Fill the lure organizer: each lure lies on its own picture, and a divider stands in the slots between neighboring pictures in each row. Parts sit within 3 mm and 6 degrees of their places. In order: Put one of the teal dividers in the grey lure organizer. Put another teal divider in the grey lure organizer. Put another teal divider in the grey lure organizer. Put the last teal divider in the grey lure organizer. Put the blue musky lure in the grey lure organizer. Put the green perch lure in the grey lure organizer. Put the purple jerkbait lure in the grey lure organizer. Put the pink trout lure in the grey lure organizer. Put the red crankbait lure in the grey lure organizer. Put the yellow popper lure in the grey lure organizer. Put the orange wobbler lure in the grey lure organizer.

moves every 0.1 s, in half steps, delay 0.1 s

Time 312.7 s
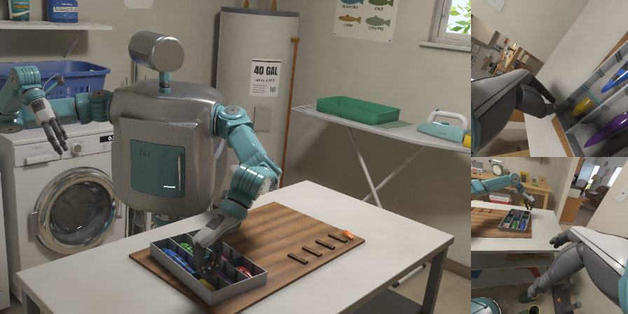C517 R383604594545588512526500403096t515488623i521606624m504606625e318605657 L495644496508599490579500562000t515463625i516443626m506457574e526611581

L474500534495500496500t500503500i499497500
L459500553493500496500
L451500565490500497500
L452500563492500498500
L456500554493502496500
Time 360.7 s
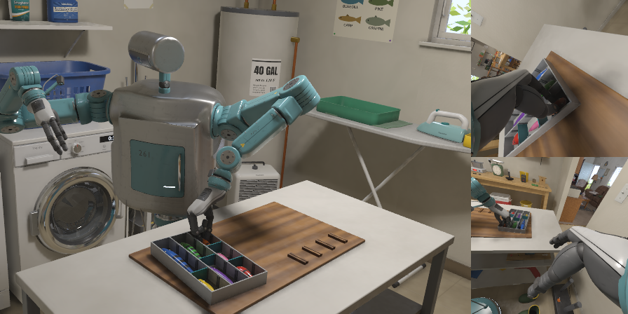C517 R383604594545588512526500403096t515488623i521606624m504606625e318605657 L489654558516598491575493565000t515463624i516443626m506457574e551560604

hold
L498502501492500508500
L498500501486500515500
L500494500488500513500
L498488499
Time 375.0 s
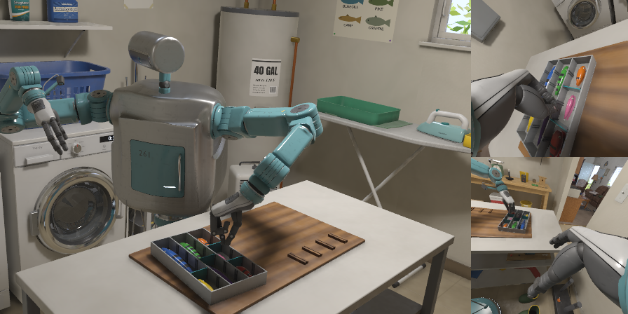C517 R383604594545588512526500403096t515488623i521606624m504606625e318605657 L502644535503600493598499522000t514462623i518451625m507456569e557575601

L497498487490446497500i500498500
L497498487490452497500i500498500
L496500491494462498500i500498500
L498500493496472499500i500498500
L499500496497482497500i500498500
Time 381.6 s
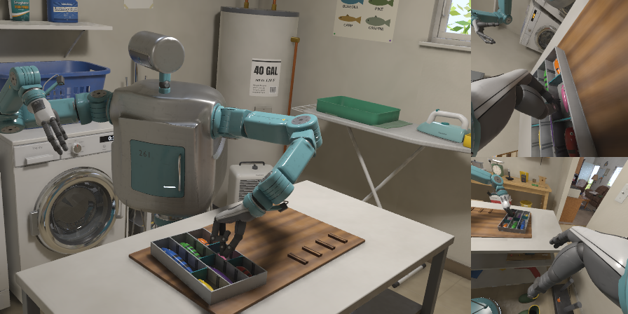C517 R383604594545588512526500403096t515488623i521606624m504606625e318605657 L502648535485594470589500454000t514462623i519451625m507456569e556584598

L497474497505464497500
L497490497509450498500
L498496493511442499500e510478517
L498498493511440499500
L495498495510440501500
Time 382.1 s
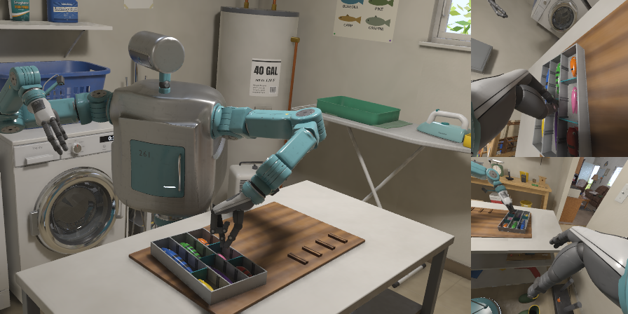C517 R383604594545588512526500403096t515488623i521606624m504606625e318605657 L502644534498596473600500491000t514462623i519451625m507456569e559579602

L495498495510440501500
L498496493510442503500
L498496493509444505500
L498498493507450504500
L500498494507458504500
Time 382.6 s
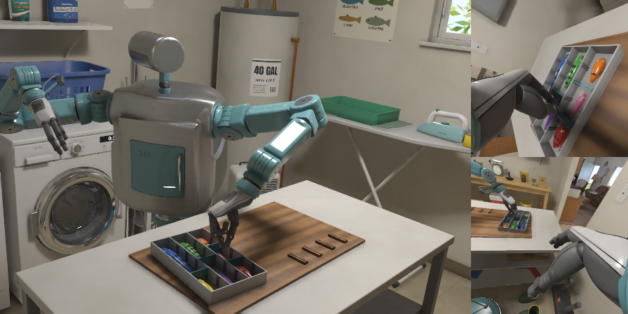C517 R383604594545588512526500403096t515488623i521606624m504606625e318605657 L502644532508598483591500542000t514462623i519451625m507456569e557569604

L499500496506468502500
L501500498504478501500e474464497
L500500500502488501500
hold
L500500500
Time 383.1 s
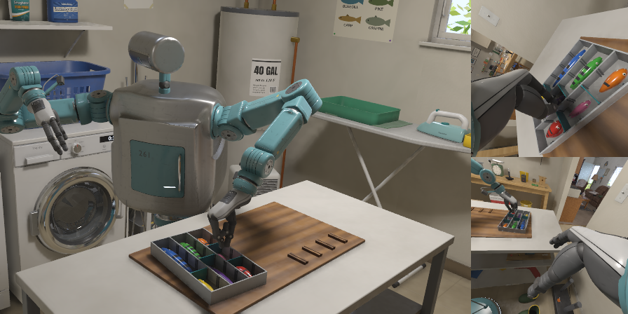C517 R383604594545588512526500403096t515488623i521606624m504606625e318605657 L502644532510599488579499561000t514462623i519451625m507456569e552562603

hold
hold
L500502500498512499500
L499504502496526499500
L501504502495540496500
L503504503495550496500
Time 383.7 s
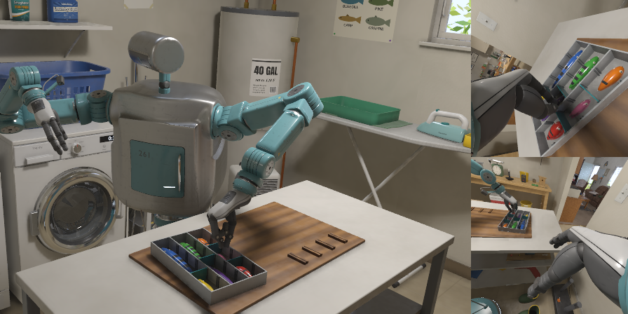C517 R383604594545588512526500403096t515488623i521606624m504606625e318605657 L502644532509598484588499547000t514462623i519451625m507456569e556569604

L503504505492556498500
L503506505492558498500
L503504503492558500500
L503504503492558500500
L503506503490558499500
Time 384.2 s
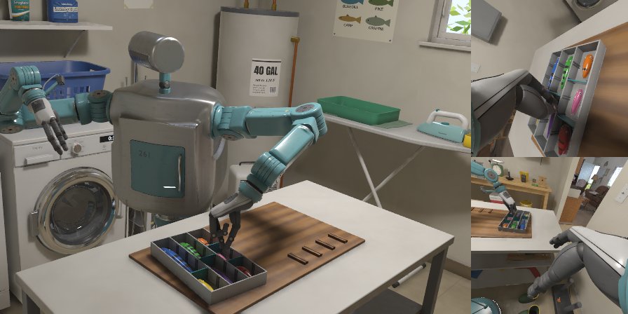C517 R383604594545588512526500403096t515488623i521606624m504606625e318605657 L502645533499597475600500497000t514462623i519451625m507456569e559580601

L503506503491560502500
L504506501491558502500
L504504501491556502500t500496499
L504504501493548502500i500498500
L502504501495540503500i500498500
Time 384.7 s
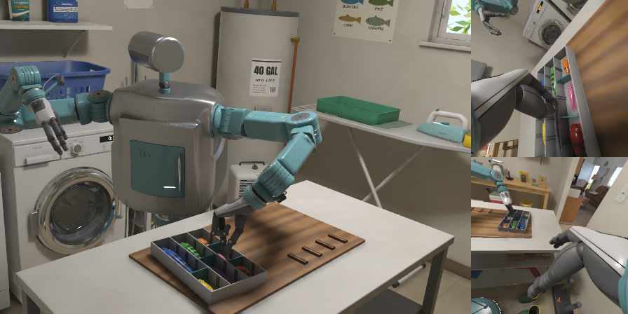C517 R383604594545588512526500403096t515488623i521606624m504606625e318605657 L502646533485595472588500452000t514462623i519451625m507456569e553584595

L502504501497530503500
L502502501498520501500
L500500500498510499500
L500500500
hold
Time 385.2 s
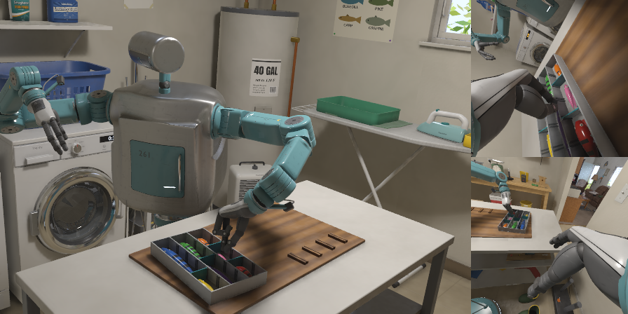C517 R383604594545588512526500403096t515488623i521606624m504606625e318605657 L502647533478594474576500435000t514461623i519450625m507456569e550585592

L500502500500500500500
L500500500
L500508500
L500520500
L500530500i500498500
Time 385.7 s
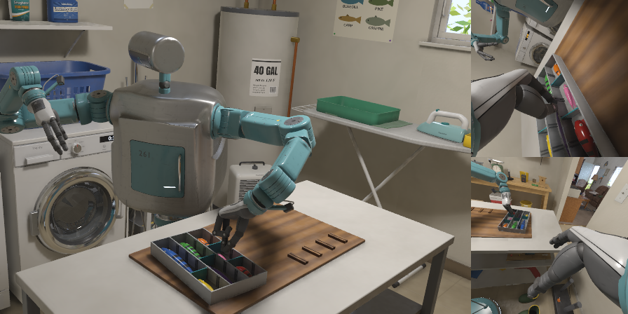C517 R383604594545588512526500403096t515488623i521606624m504606625e318605657 L502649533478594474576500435000t514461623i519450625m507456569e550586592

L500528500i500498500
L502524501i500498500
L500518500i500498500
L500514500i500498500
L500512500i500498500
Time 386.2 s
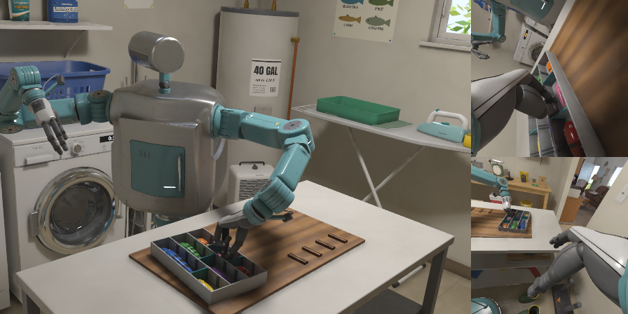C517 R383604594545588512526500403096t515488623i521606624m504606625e318605657 L503655533478594474576500435000t514461623i519450625m507456569e550589591

L500510500i500498500
L502504501i500498500
L503500503i500498500
L503500503i500498500
L503500503i500498500
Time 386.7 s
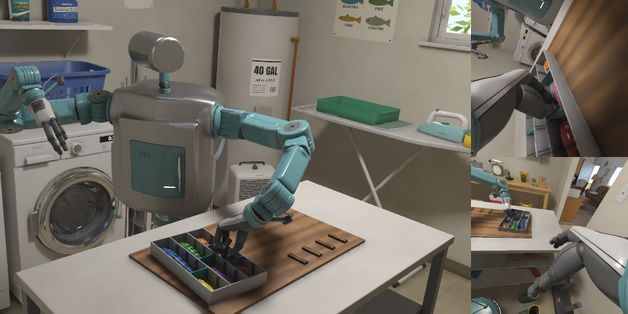C517 R383604594545588512526500403096t515488623i521606624m504606625e318605657 L503656534478594474576500435000t514461623i519450625m507456569e550589592

Li500498500
L500500500i500498500
Li500498500
Li500498500
L500498500t500497499
L500492500
L498484499
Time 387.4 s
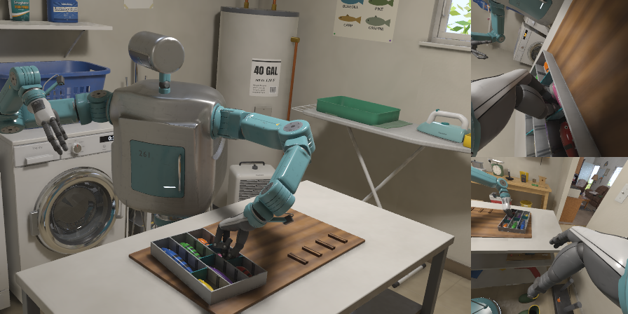C517 R383604594545588512526500403096t515488623i521606624m504606625e318605657 L503655534478594474576500435000t514461623i519450625m507456569e550589592

L498472499i500498500
L498462499i500498500
L498458499502492499500i500498500
L499460498502482499500i500498500
L499474498505466497500i500498500
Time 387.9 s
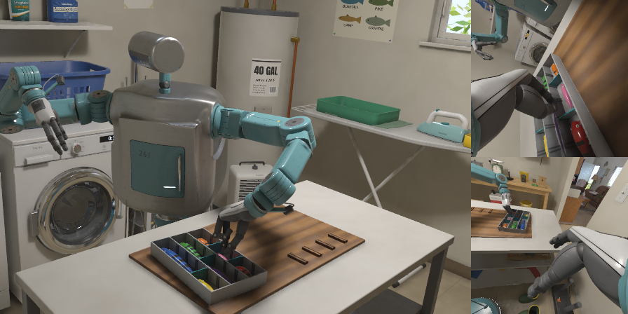C517 R383604594545588512526500403096t515488623i521606624m504606625e318605657 L503647534479594474579500438000t514461623i519450625m507456569e552585594

L496488499507450496500i500498500
L494496498507442496500
L495498496507440498500
L497498497508440500500e518478526
L497498497508442500500
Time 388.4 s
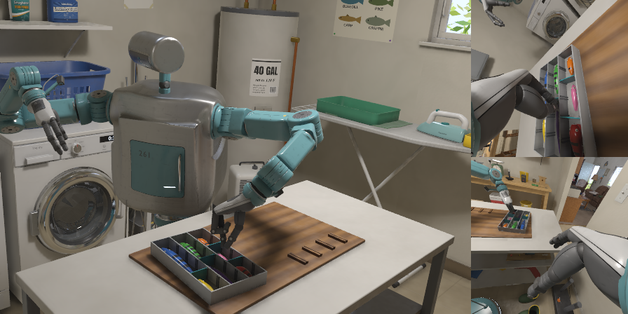C517 R383604594545588512526500403096t515488623i521606624m504606625e318605657 L502644533495596473598499481000t514461623i519450625m507456569e558581600

L497498497508442500500
L495498496508440500500
L495498495508440502500
L497498495507444504500
L499498498507450504500i500498500
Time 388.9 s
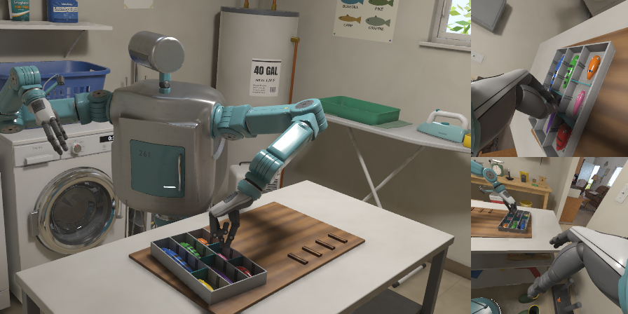C517 R383604594545588512526500403096t515488623i521606624m504606625e318605657 L502644532507598481594499534000t514461623i519450625m507456569e558572604

L499498498507458504500
L499498498505468504500
L499500498504478501500
L501500498500488500500
L500500500500496500500
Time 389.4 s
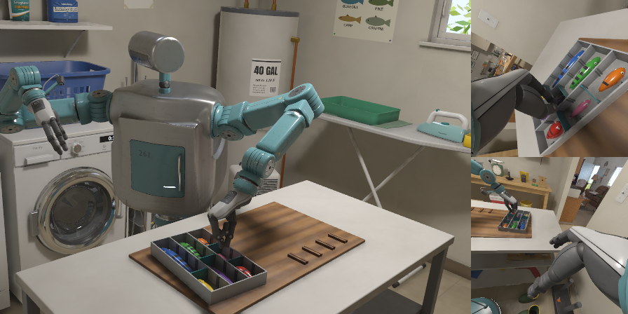C517 R383604594545588512526500403096t515488623i521606624m504606625e318605657 L502644532510599488580499560000t514461623i519450625m507456569e553564604

hold
hold
hold
L493500473t500498499i500497500
L487500441t500502500i499493501m500500502
L482502406502500501500t500507500i499487502m500500505
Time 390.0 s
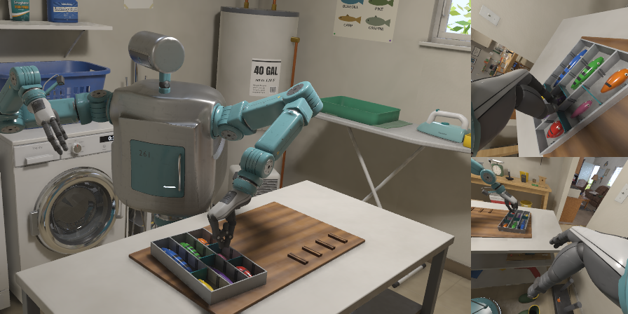C517 R383604595545588512526500403096t515488623i521606624m504606625e318605657 L500644526510599488579500561000t514462623i519450625m507456569e551566600

L477500386t500508500i498485501m500500505
L477500388i498488501
L477500402499500502500t500502501i498495499
L483500427t501499501i499500499
L489500449
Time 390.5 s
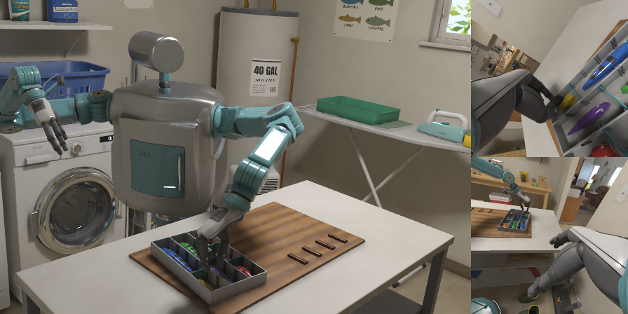C517 R383604594545588512526500403096t515488623i521606624m504606625e318605657 L495644502508599490580499561008t514469624i516437627m507456574e533580584

L495498474t501498500
Li500501500
L502500499
Lt500499500
hold
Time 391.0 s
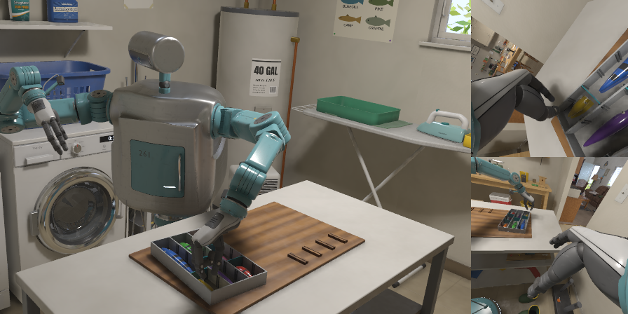C517 R383604595545588512526500403096t515488623i521606624m504606625e318605657 L494644497508599489580500561005t515467624i516439626m507456574e529583582

L500502506500498506500t500496500i500505499
L499508520498496516500t500496500
L498514529496496522500t500497499i500506498
L500516531496496524500t500499500i500501500
L498518531498496524500t500499500i500501500
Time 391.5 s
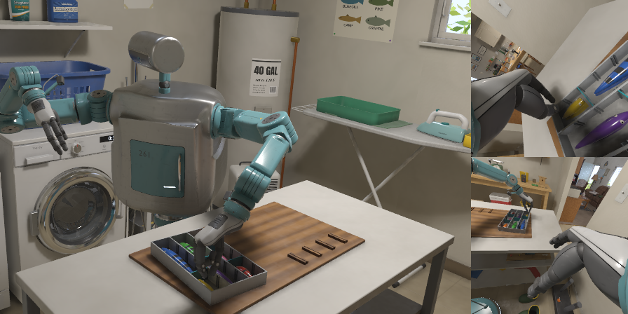C517 R383604594545588512526500403096t515488623i521606624m504606625e318605657 L493646502495599487577512563000t515463624i516445625m507456574e539583586

L498520529498496524500t501495499i501504499m500500499
L499524520497496518500t500500501i500500501m500500501
L499530510t500499500i500501500
L499528502t500496499i500504499m500500499
L500522500t500501500i500499500m499500500
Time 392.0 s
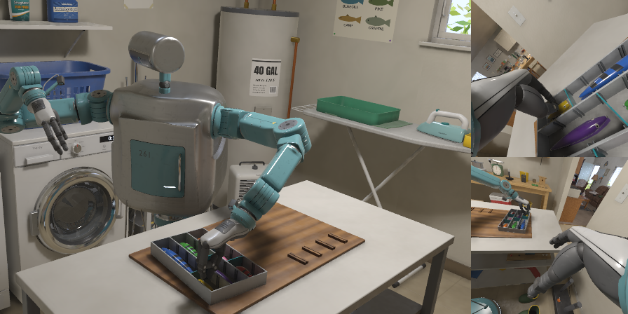C517 R383604594545588512526500403096t515488623i521606624m504606625e318605657 L493653506484598485573522565000t515461624i516447625m507456574e546589589

L500512500
Lm500500501
L500502500i500498501
hold
Li499498500
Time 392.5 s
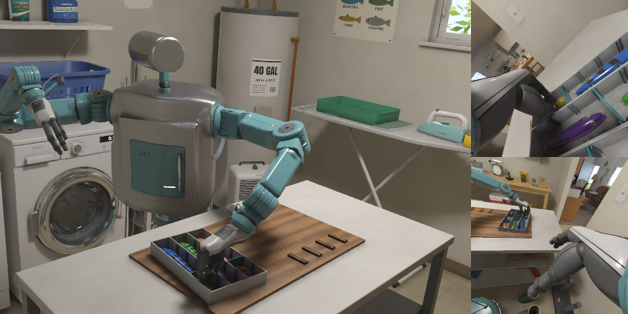C517 R383604594545588512526500403096t515488623i521606624m504606625e318605657 L492654506484598485573522565000t515462624i516444626m506456574e546590589

Lt500502501
hold
L498502499504500495500
L499502498508500492500
L499500498506500493500e480484488
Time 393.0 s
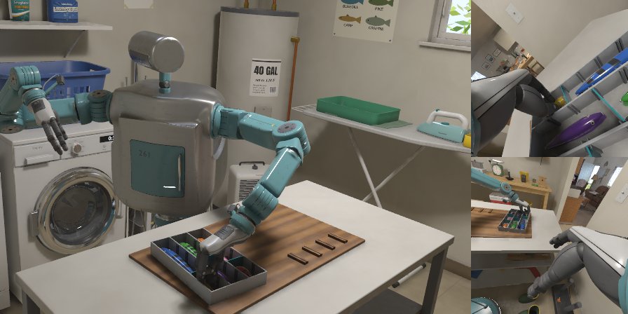C517 R383604595545588512526500403096t515488623i521606624m504606625e318605657 L492654506487598488574518565000t515463625i516443625m506456574e544588588

L499500498503500497500i500501500
Lt500499500
L500502500
hold
hold
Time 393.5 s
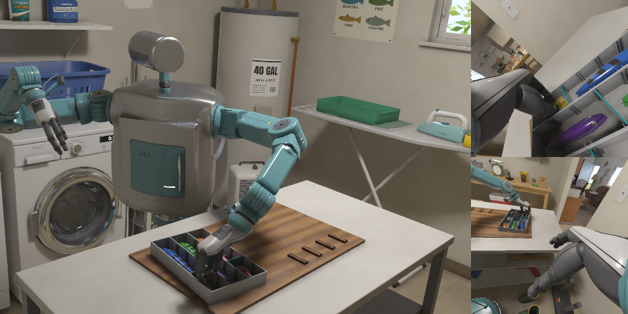C517 R383604595545588512526500403096t515488623i521606624m504606625e318605657 L492654506488599489574516565000t515462625i516444625m506456574e543587587

L500502500506500493500
L499502502512500485500
L499500502515500481500
L500500500515500483500
L500496500511500489500
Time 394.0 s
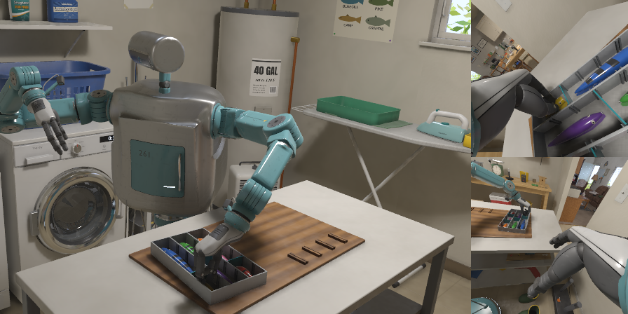C517 R383604595545588512526500403096t515488623i521606624m504606625e318605657 L493654506498600498575503566000t515462625i516444625m506456574e536583584

L500488500
L501470498
L502454494496502499500
L502458478491504495500
L503472459486508490500
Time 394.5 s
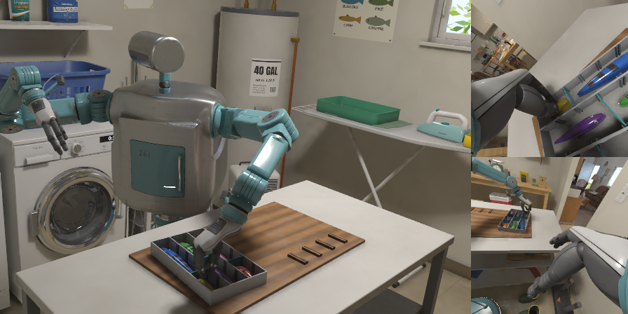C517 R383604595545588512526500403096t515488623i521606624m504606625e318605657 L493647505502600499576499565000t515462625i516444625m506456574e534580584

L501484457486510490500
L502490463488508491500
L503496480
hold
L500500500
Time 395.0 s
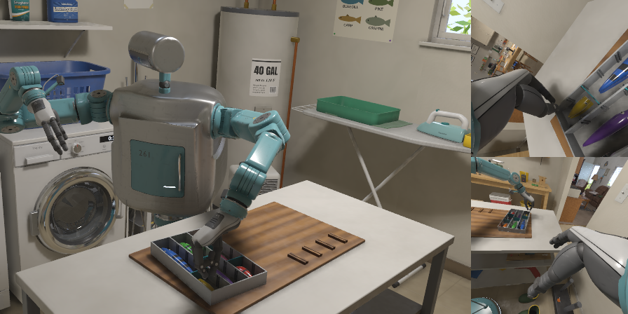C517 R383604594545588512526500403096t515488623i521606624m504606625e318605657 L494644497509599490579499561000t515462625i516444625m506456574e529582582

hold
hold
L499508518499496512500
L495518540499494525500
L497524549500492529500
L494528544501492525500
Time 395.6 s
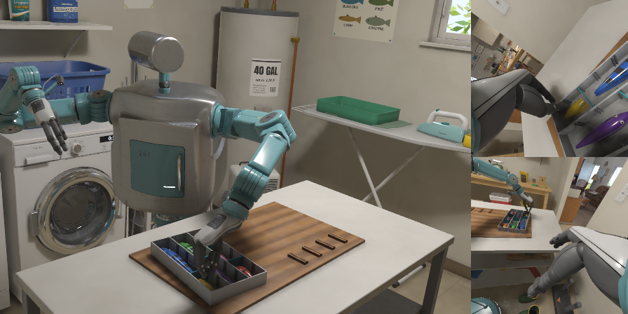C517 R383604595545588512526500403096t515488623i521606624m504606625e318605657 L493647503496599490576510564000t515462625i516444625m506456574e539582586

L495532528500496516500
L499532510
L501526502
L500518500
hold
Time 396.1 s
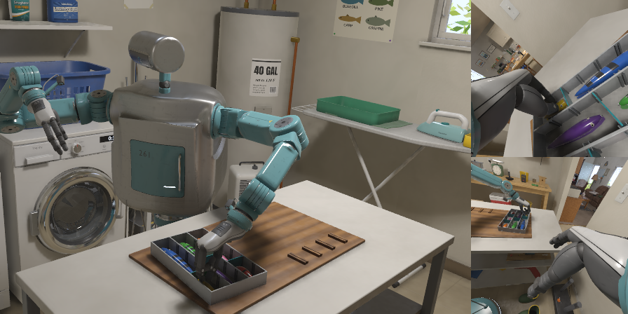C517 R383604594545588512526500403096t515488623i521606624m504606625e318605657 L492654507489599489574516565000t515462625i516444625m506456574e544586588

hold
hold
L500502500
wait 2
L500502500514500485500
L501500498526500474500
L501494498518498478500t500501499
